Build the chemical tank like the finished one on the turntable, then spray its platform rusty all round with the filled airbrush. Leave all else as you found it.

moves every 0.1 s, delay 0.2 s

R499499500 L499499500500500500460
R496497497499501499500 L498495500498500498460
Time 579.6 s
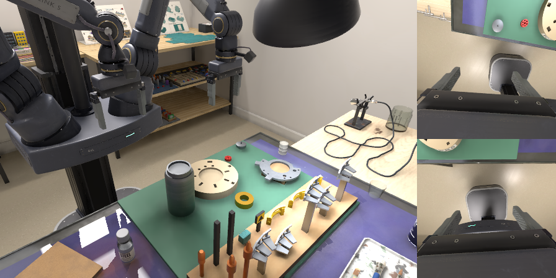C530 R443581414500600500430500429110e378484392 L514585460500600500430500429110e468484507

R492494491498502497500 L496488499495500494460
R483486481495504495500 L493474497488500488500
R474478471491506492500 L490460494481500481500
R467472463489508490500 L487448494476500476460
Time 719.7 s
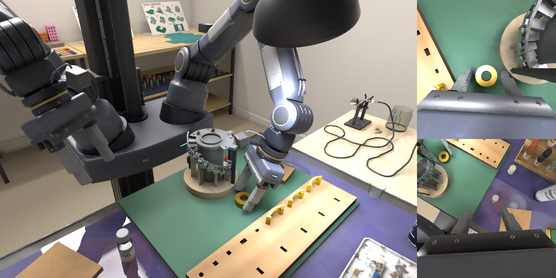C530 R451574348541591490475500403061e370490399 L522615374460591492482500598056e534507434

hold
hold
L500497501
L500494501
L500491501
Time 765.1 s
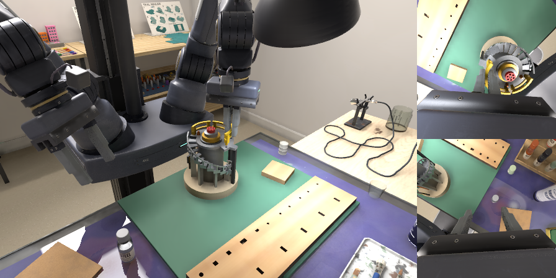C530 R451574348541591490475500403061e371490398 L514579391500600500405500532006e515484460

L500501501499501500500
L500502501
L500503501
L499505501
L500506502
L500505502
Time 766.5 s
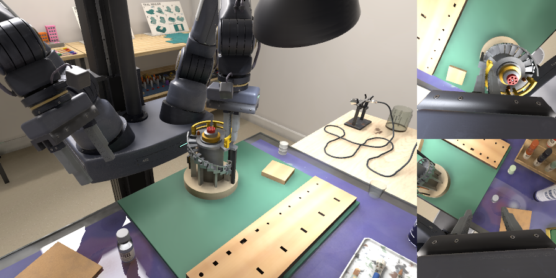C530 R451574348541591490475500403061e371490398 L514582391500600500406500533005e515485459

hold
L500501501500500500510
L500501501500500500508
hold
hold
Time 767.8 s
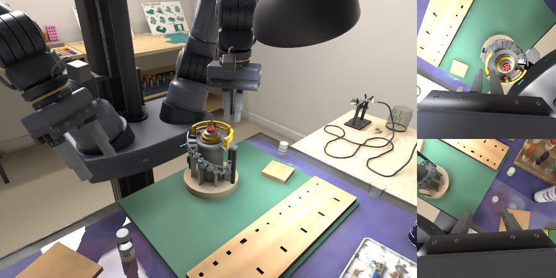C530 R454570348540590487476496403061e372489398 L515566396502600496403503525013e513481476

R561488510476490506500 L515455551490476496540
R560490513476490505500 L517458551490475496540
R559491517475490505500 L522462552489472496540
R559491521474489506500 L528466553487469495537
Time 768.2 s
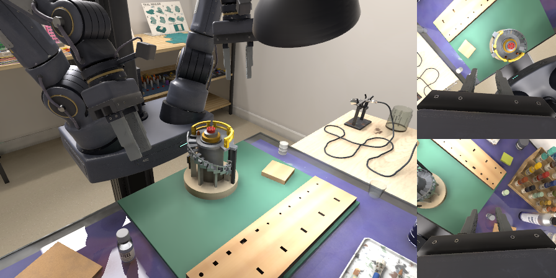C530 R477565351536586465490466407026e392482396 L521547416510598483401509492052e510484507

R558491526473489506500e563491519 L534471554486467494500
R554492530473489506500 L539477553486466494500
R550493532474489506500 L543484550485465494500
R547494534475489506500 L546489548485464494500e471523532
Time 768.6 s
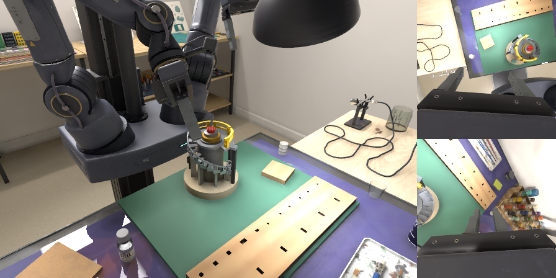C530 R501562360536572441507435425026e417478403 L533534437527592473414510449096e503496531

R536495529480491505500 L539494539488470495500e476516521
R524497521486494503500 L527497527492479496500
R513498512492497501500 L516498515495488497500
R504500504496499500500 L506499505498495499500
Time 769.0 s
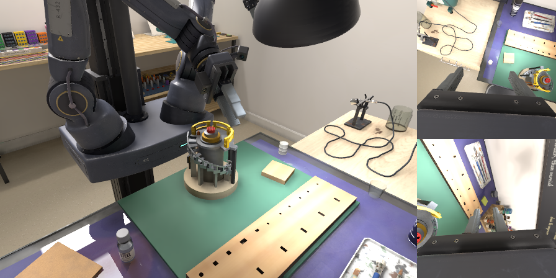C530 R519560373540554426522416451026e434480415 L550530455546584472446501416096e493503541

R500499500
hold
hold
L499499500
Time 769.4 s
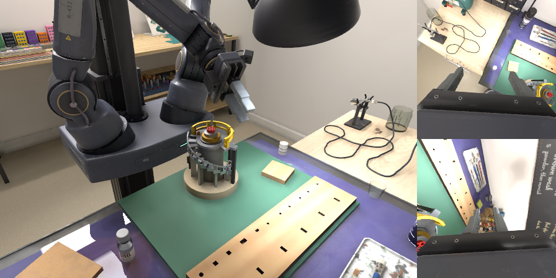C530 R521559375541550424523413456026e436481417 L553530458549583473452499412096e491503541

hold
R498500498
R498500497
hold
R498500499
hold
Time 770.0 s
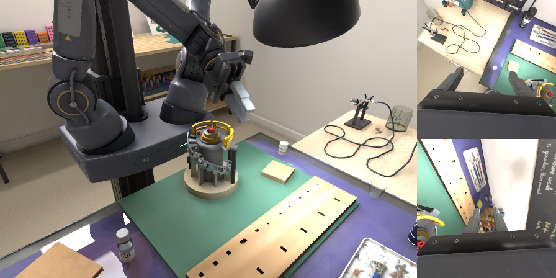C530 R521560374541550424523413456026e436481416 L553530458549583473452500412096e491503541

hold
B496505500
B489515500
B480528501
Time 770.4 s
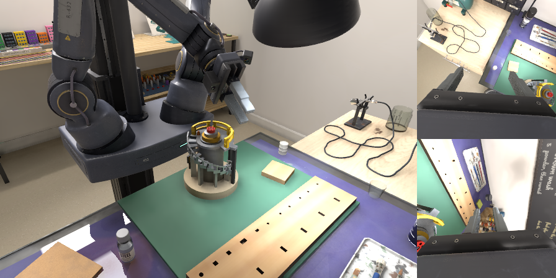C530 R521560374541550424523413456026e436481417 L553530458549583473452500412096e491503541

B472539502
B467546502
B464550501
B466547501
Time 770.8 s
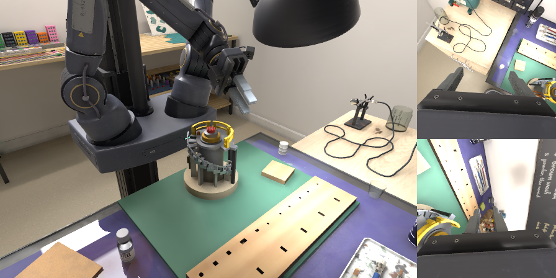C530 R525560392542550424523413456026e440481434 L557530476549583474453500412096e495503559

B469542501
B475534501
B484522501
B494510501
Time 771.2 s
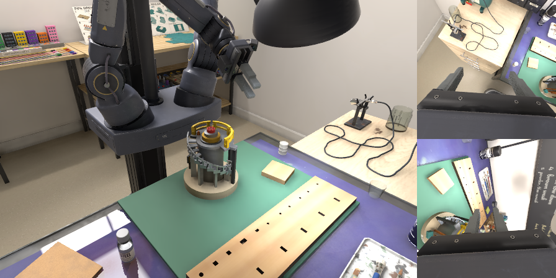C530 R530559414542550424524413456026e445481455 L562530498549583473453499412096e500503580

B499508503
B502516506
B502529510
B503542514
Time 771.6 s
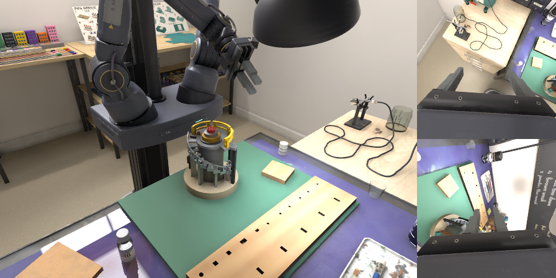C530 R533560418542550424524413456026e448481459 L564529502549583474453500411096e502503585

B503551517
B504559520
B504565523
B504568524
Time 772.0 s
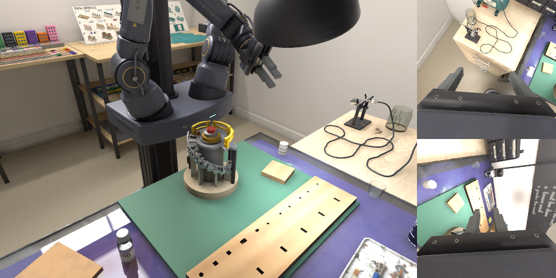C530 R553560434546550426526413458026e466481471 L580530520550583476458500409096e514503599

B503569524
B503569524
L498499499500500499500 B503568524
B504561522
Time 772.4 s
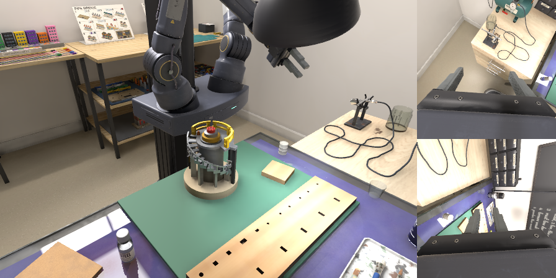C530 R580560459551550430529413459026e490481490 L601530546552583480464500407096e529503621

B504554519
B503545516
L498499499 B502536512
B501525508
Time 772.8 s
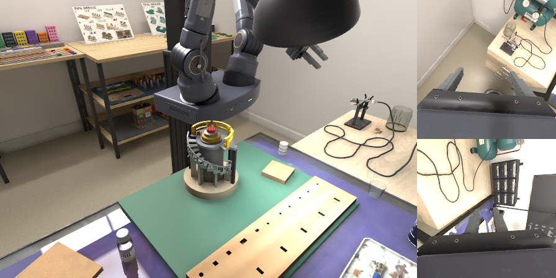C530 R600560481555550433531413461026e509481506 L616530569553583483469500405096e540503639

B501513504
hold
hold
hold
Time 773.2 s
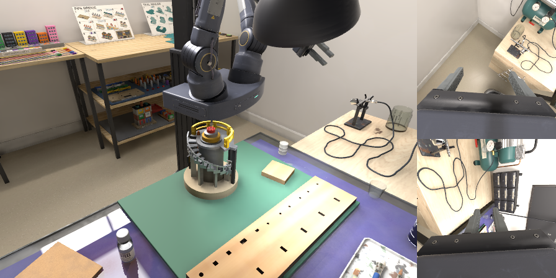C530 R606560487556550433532413462026e514481512 L620530576554583483471500404096e543503645

hold
hold
hold
hold
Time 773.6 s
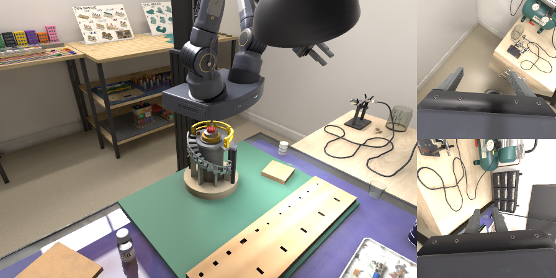C530 R606560487556550433532413462026e514481512 L620530576554583483471500404096e543503645

R505504504499500499500
R513510510498500498500
R526518520496500497500
R537525528494499495500
R544531534492499494500
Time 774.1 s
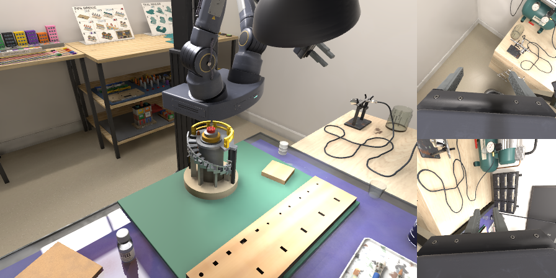C530 R609562490556548432530412463026e521484517 L620530576554583484471500404096e543503645

R545532535492499494500
R545531535492499494500
R546531535492499493500
R546531536492499493500
